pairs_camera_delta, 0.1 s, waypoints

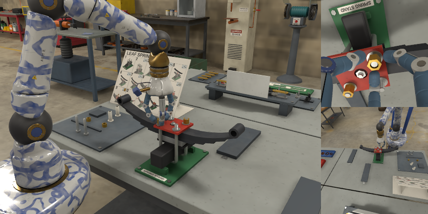R -1 38 989, 2 93 37, -16 -36 92, 31, tips 0 -23 147, 20 11 147, -20 12 146. Base. Camera 1441, -2 -93 -38

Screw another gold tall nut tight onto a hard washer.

position x=+0 y=+0 z=+0 rotation rx=-0.5 ry=-25.6 rz=-10.0 grip=+1 thumb thumb_x=+0 thumb_y=+0 thumb_z=+0 index index_x=+0 index_y=+1 index_z=+1 middle middle_x=+0 middle_y=+0 middle_z=+0 | base forward=+0 left=+0 turn_left=+0.0
